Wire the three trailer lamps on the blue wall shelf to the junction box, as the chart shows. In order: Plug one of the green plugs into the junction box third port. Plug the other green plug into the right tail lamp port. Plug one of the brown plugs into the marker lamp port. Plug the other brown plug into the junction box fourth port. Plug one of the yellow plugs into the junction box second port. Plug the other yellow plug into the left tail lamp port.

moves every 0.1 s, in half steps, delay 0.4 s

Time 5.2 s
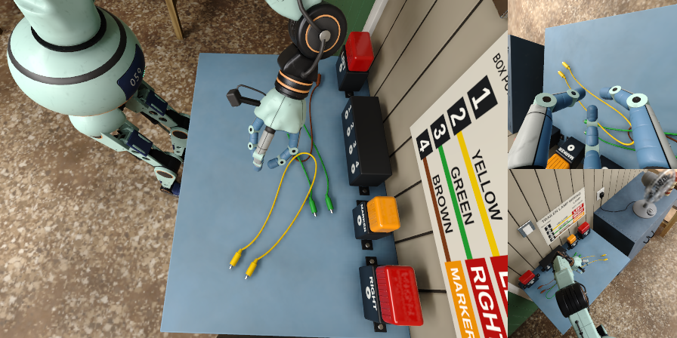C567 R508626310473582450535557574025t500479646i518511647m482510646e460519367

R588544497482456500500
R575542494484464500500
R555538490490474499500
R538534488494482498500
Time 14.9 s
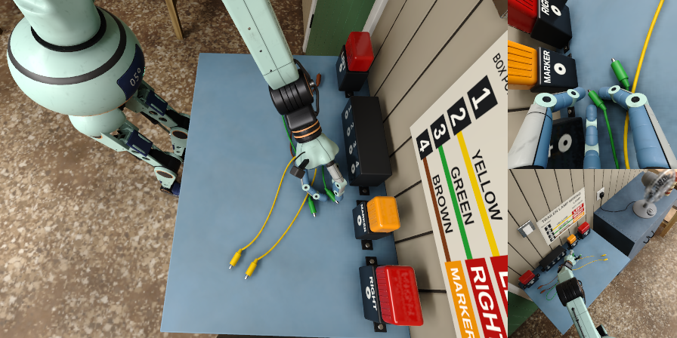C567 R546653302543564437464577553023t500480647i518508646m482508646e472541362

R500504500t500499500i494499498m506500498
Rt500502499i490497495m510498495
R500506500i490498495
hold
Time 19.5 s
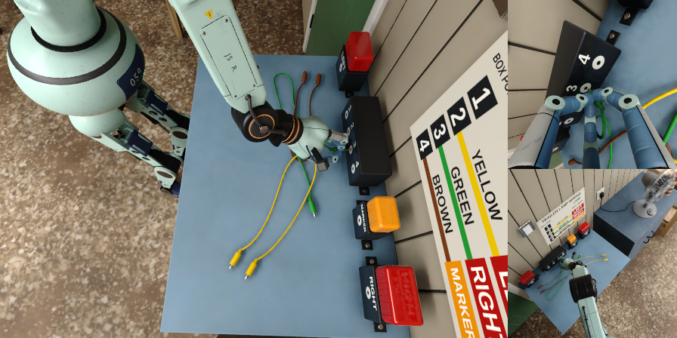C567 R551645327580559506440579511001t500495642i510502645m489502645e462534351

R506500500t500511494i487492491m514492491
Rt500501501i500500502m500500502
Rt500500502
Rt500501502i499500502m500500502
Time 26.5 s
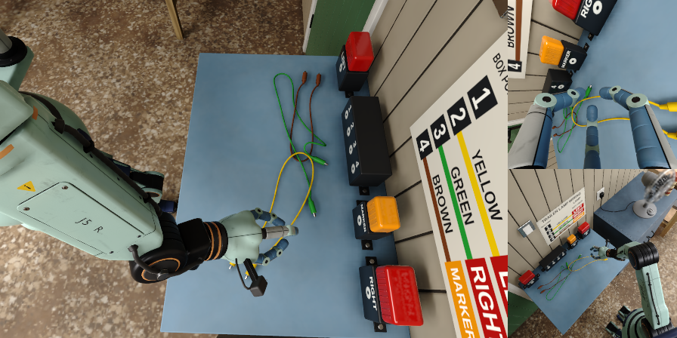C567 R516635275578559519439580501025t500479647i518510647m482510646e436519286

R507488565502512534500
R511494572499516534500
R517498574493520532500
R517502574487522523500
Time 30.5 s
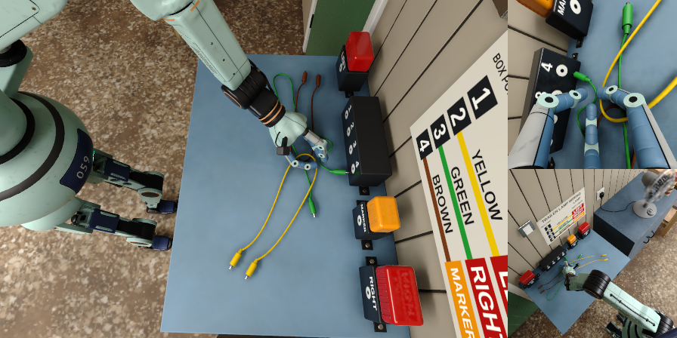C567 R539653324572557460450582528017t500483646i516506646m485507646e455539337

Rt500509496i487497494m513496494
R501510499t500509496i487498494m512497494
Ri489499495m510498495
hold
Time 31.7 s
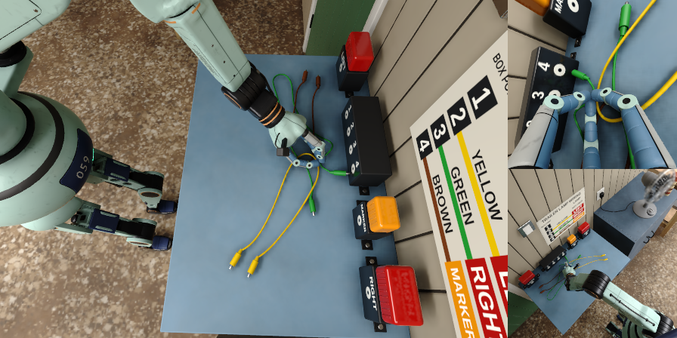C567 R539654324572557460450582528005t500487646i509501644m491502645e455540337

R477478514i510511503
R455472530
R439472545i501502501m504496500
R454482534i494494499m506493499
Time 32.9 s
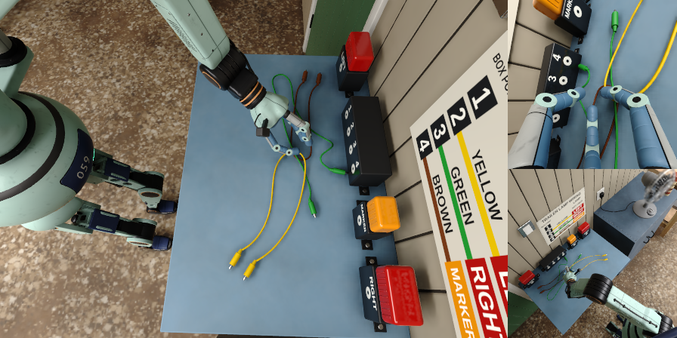C567 R528646331572557460450582528026t500479647i519511647m481511647e449531342

R533498460503474508500
R533504463502476507500
R528508471500482506500
R523514477499488504500
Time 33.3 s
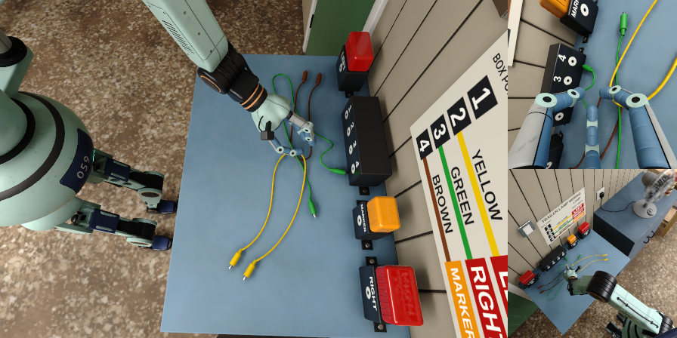C567 R530643329574559469446581524026t500479647i518510647m482510647e448527336

R515510489
R505504497500498500500
hold
R499500499
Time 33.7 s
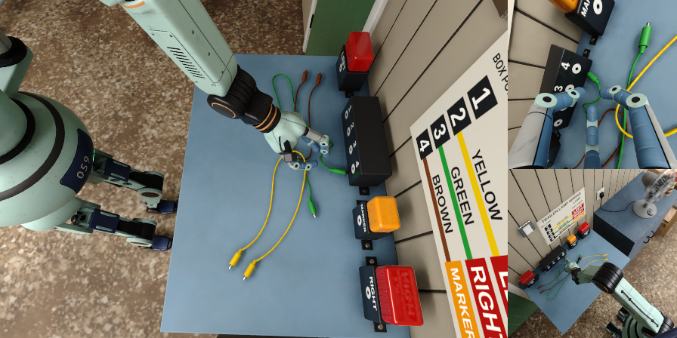C567 R537643321575564482438577516026t500479647i518510647m482510647e449526327

hold
R503502500
R524508494498500496500
R546518487498500490500
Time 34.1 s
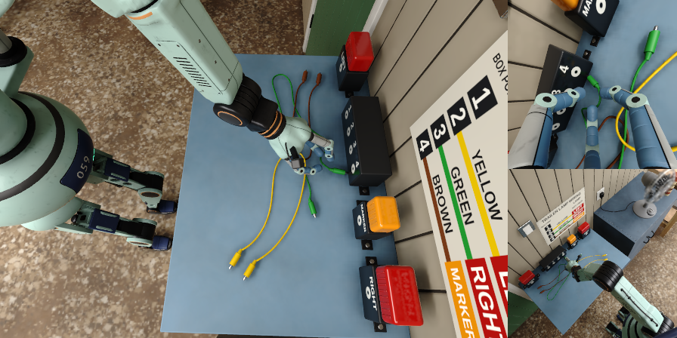C567 R539645320575564484437577514026t500479647i518510647m482510647e450528325

R549526487498500490500
R542526489498500490500
R528522493
R515520495498500496500
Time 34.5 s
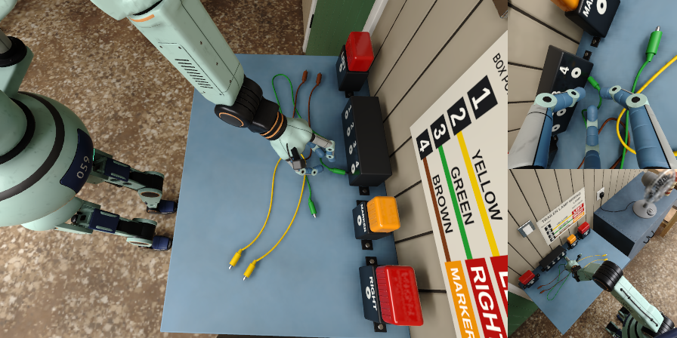C567 R541645319576563483438578513026t500479647i518510647m482510647e451529325

R505514497500500497500
R501512499t500503500i497499500m503499500
R500508500t500504499i495498498m505499499
R500508500t500507497i491496496m508497497
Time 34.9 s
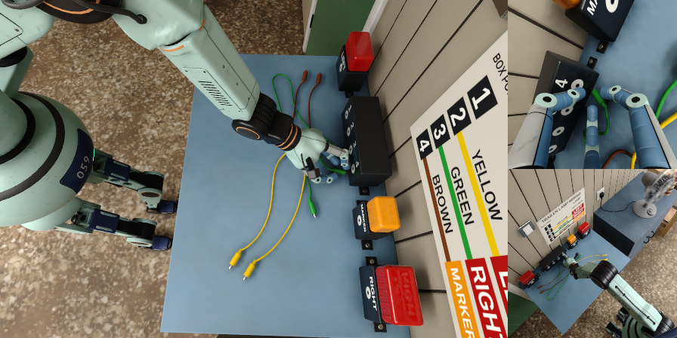C567 R550651317579558483443581512026t500479647i518510647m482510647e456539324

R500508500t500509496i489496495m510496495
R500506500t500505498i494498498m506499498
R500504500t500503499i493498497m507499497
R500506500t500503499i492498497m508499497
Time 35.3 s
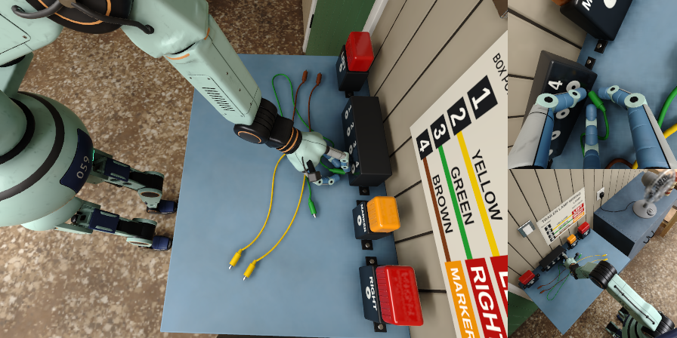C567 R551653316580557483444582512020t500482647i516507646m484507646e457541324

hold
R501508499
Rm509499497
R503508500t500503499i492499497
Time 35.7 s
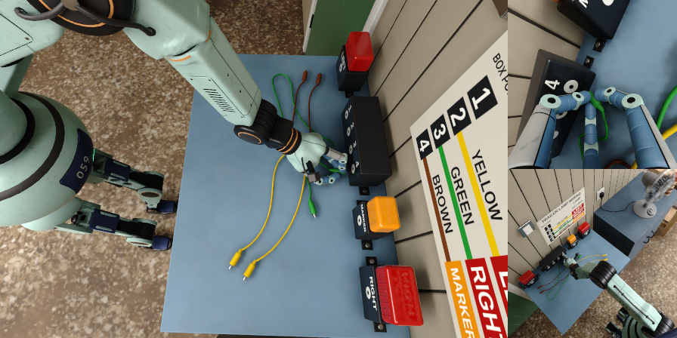C567 R551653316580557483444582512009t500489644i512504644m487504644e458542324

hold
R503508500i491499497
hold
Rt500504499
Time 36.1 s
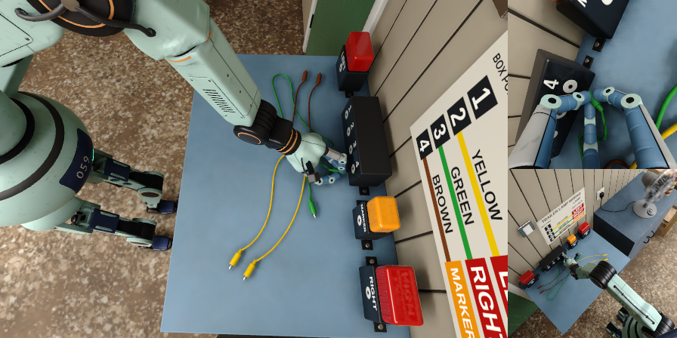C567 R551654316580557483444582513008t500489644i511503644m487502644e458542324

hold
R500498500i491499496
R499486501496498499500t500504498m510500497
R492474509490496499500i490498496
R483464517484492500500m510498496
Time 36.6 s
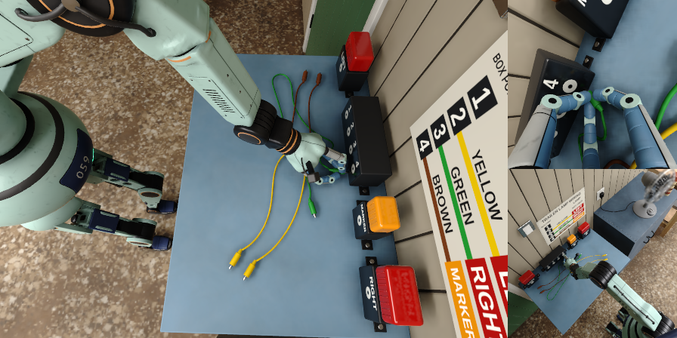C567 R551654316580557483444582513007t500489644i511502644m487502644e458542324

R475466528476486503500
R470474537469482505500
R475484537466482505500
R485494532469486505500
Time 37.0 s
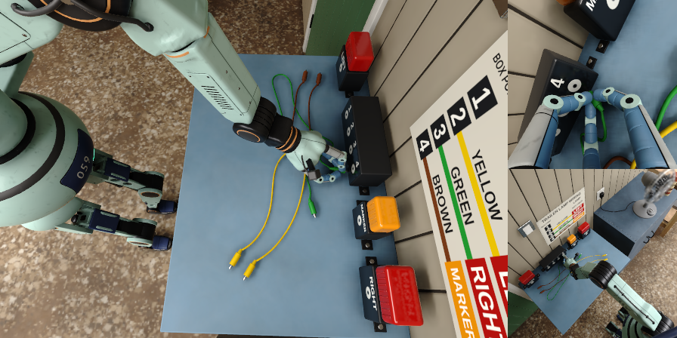C567 R550651317580557482444582509006t500491644i511503645m487504645e457539324

R501502523477490501500
R514508515486494498500
R512508505493498499500
hold
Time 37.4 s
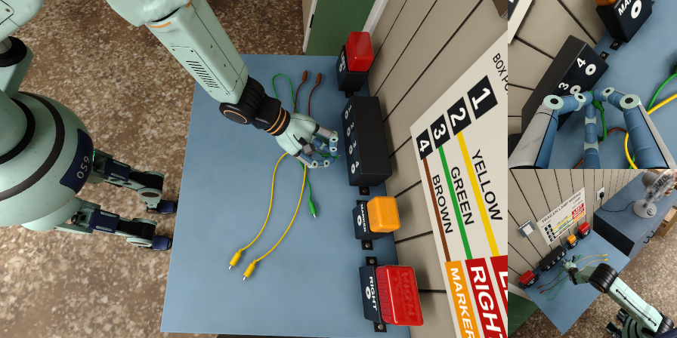C567 R544645324581555480442580485006t500492643i511503645m488504645e453533329

hold
R507498501
R514496502500500497500t500503499i489497495m511497495
R517494502500502497500m512497495
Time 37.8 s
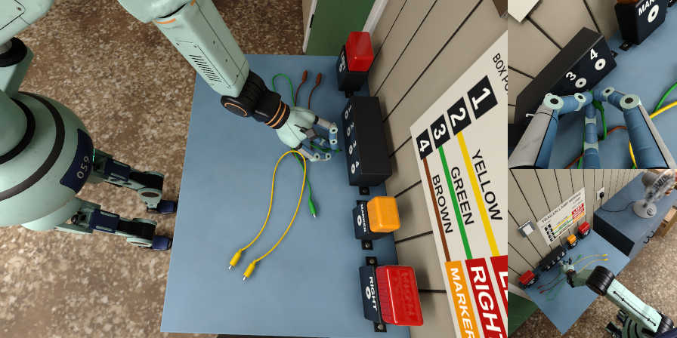C567 R546646327582552478443577472006t500492643i511503645m488504645e454536332

R514496502
R511500502t500504498i488496494m512497494
R513502501
R511502499
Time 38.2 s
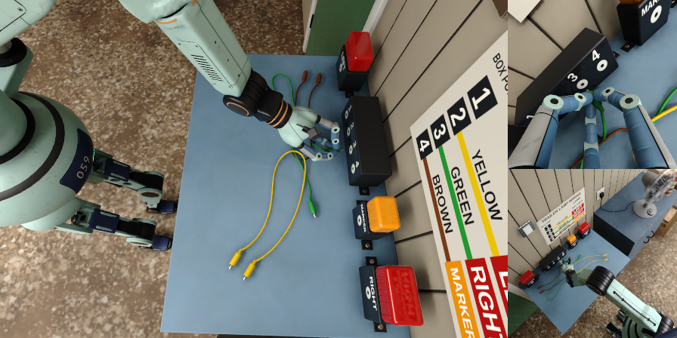C567 R547646327583552478444578472005t500492643i511503645m488504645e454536332

R510502501
R510500501t500503499
R511498499
R513498501m512496494
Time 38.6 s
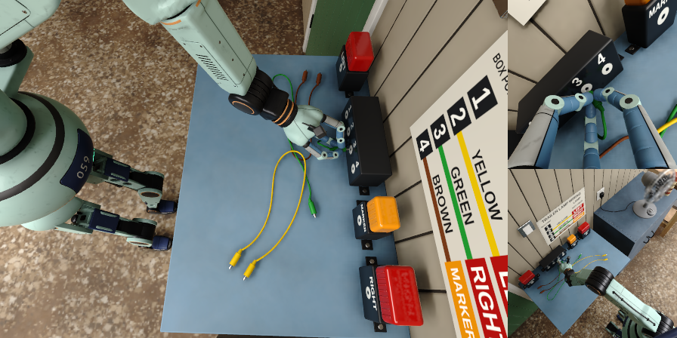C567 R550645328583551477444578472005t500493643i511503645m488503645e455538333

R513498501
R508500499t500502499
hold
Rm509497496
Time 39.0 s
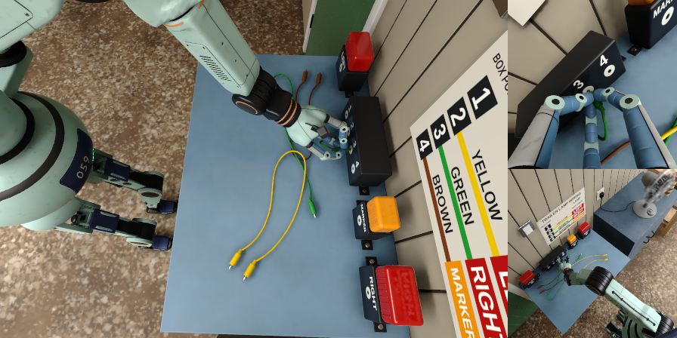C567 R552645328583552477444578472004t500494643i511503645m488504645e455538333

R500500500i491496495
Rt500498504i499501503m500501503
hold
R499500499t500493502i505504501m495504501
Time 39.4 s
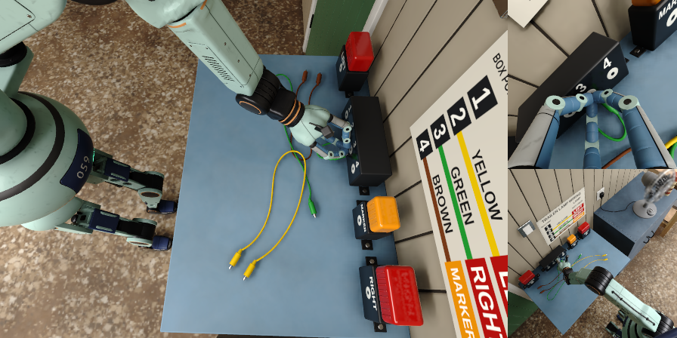C567 R554645328583551477444578473000t500494643i508503644m492503644e456539332

Rt500484500i512508499m488507500
Rt500485500
Rt500486501
Rt500488502
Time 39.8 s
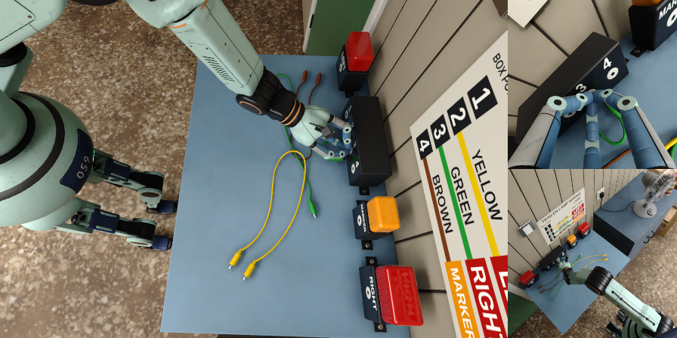C567 R554645328583551477444578472002t500493646i509504647m491505647e456539332

Rt500488503
Rt500488503
R500496500t500487504
R490492499
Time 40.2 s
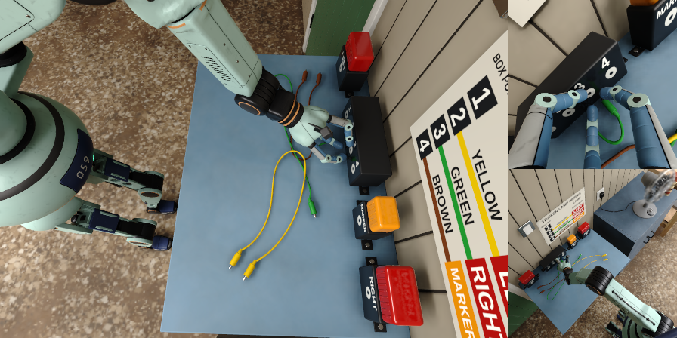C567 R553645328583552477444578472025t500482644i519511646m481511647e456539332

R479488497t500488504
R467486495t500492503
R471492496t500501501
Rt500507499
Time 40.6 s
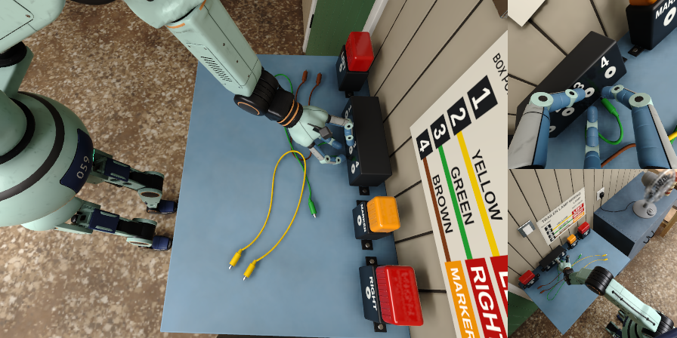C567 R552645327583552477444578472030t500478644i521512646m480511647e455539332

Rt500508498
R501500501
hold
Rt500501500
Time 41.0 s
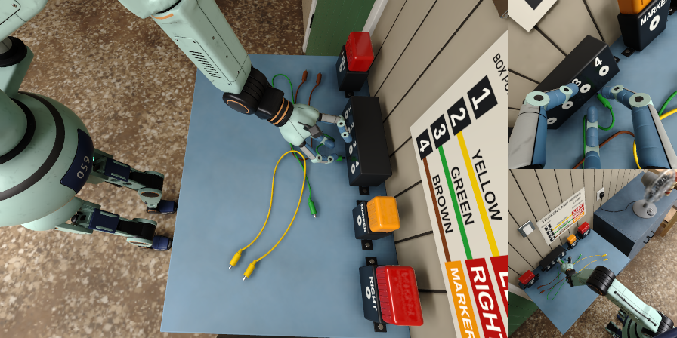C567 R547643327583551477444578472037t500468648i521512646m479512647e453534332

R500500503 B500499500
R499500507 B500497500
R499500510 B500495500
R499500513 B501493500
R500500516 B501492500
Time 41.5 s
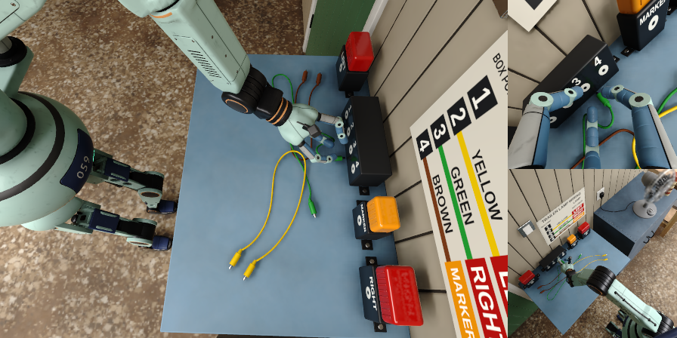C567 R547643327583551477444578472032t500475646i521512646m479512647e453534332

R501500517 B501491500
R501500520 B501490500
R499500523 B501489500
R499500523 B500488500
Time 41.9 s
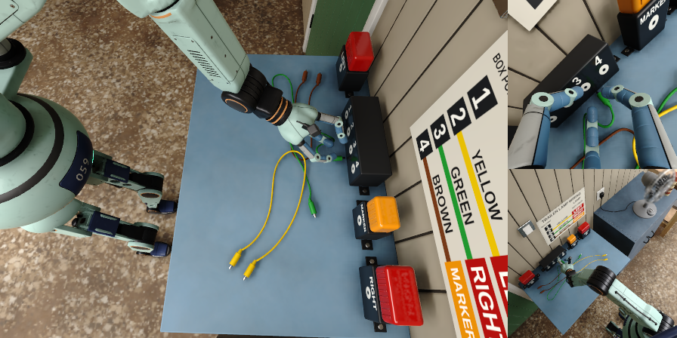C567 R547643327583551477444578472032t500476647i521512646m479512647e453534331

R499500526 B500487500
R499500528 B501486500
R499500531 B501486501
R501500533 B501485501
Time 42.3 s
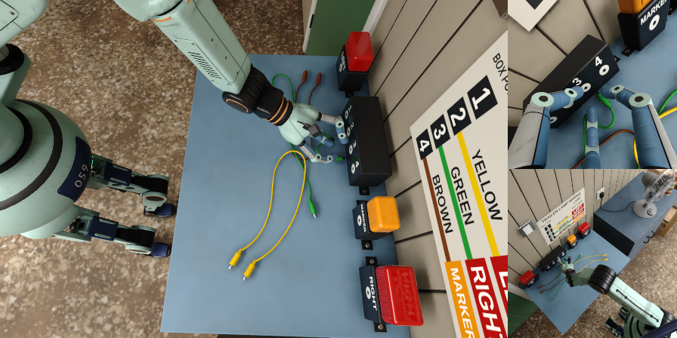C567 R547643327583551477444578472032t500476647i521512646m479512647e453534330

R498500533 B501484500
R499500531 B501484500
R501500533 B501483500
R499500537 B502483500
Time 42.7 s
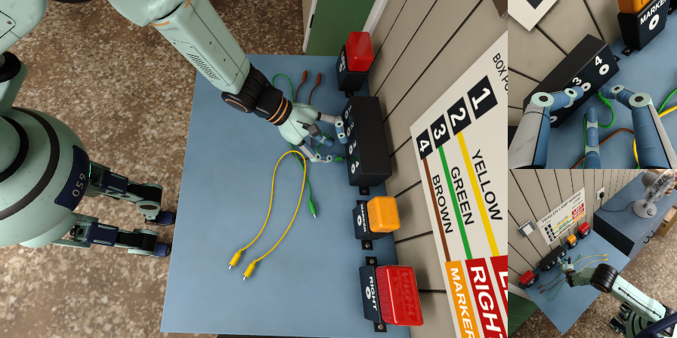C567 R547643327583551477444578472032t500476647i521512646m479512647e453535327

R498498533 B502484500
R499500534 B501484500
R499500534 B501484500
R498500530 B501484500
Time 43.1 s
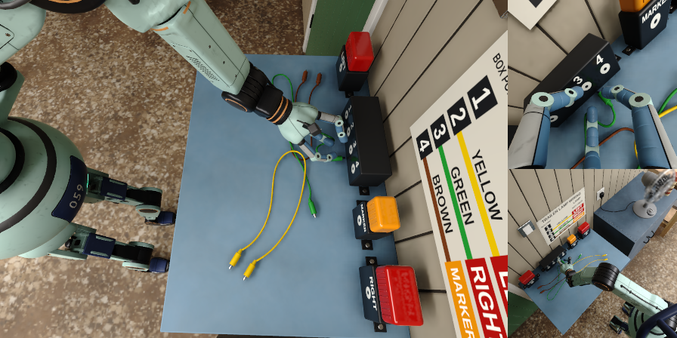C567 R547643328583551477444578472032t500476647i521512646m479512647e452536325

R500500530 B501484501
R500500530 B501485501
R499500528 B501487500
R499500528 B501487500
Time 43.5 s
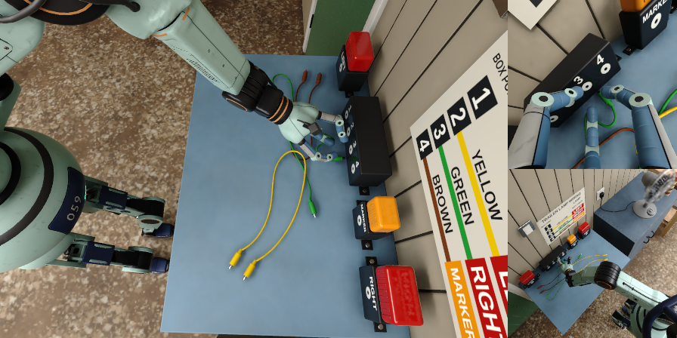C567 R547643328583551477444578472032t500476647i521512646m479512647e452537322

R499500526 B501488500
R498500520 B501489500
R500500518 B500490500
R500500518 B500492500
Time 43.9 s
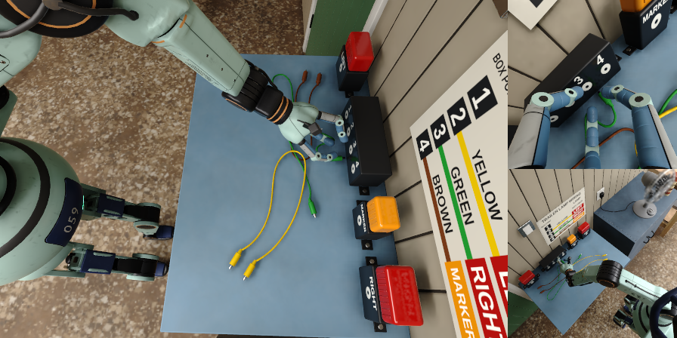C567 R547643328583552477444578472032t500476647i521512646m479512647e451538319

R500500516 B500493500
R499500513 B501494500
R499500510 B501495500
hold
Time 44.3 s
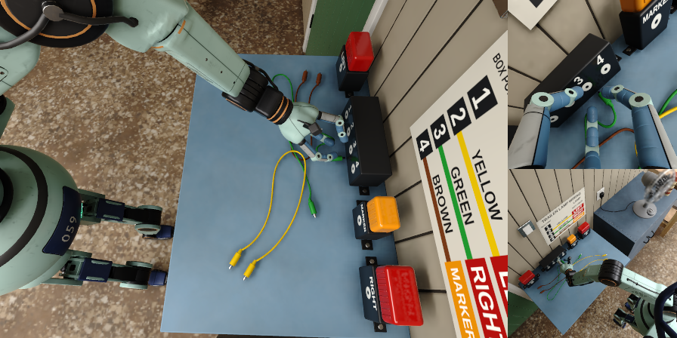C567 R547643328583552477444578472032t500476647i521512646m479512647e451539316

R500500503 B500499500
hold
hold
hold
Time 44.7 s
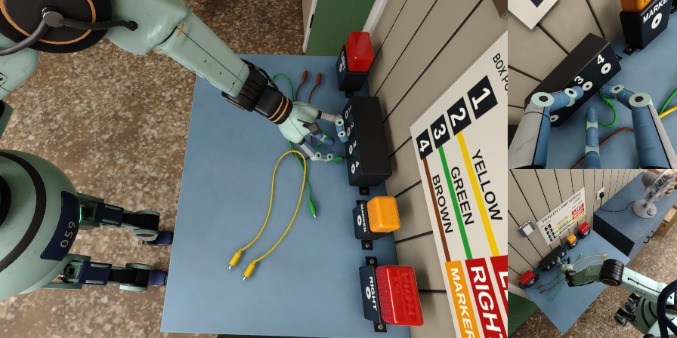C567 R547643328583551477444578472032t500476647i521512646m479512647e451540315

R486494498508496499500m501500500
R473492495517494499500t500504499i495497499m506497498
R467496492525494498500t500503500i498498500m502499500
R468504491530494500500t500503499i496498499m504498499
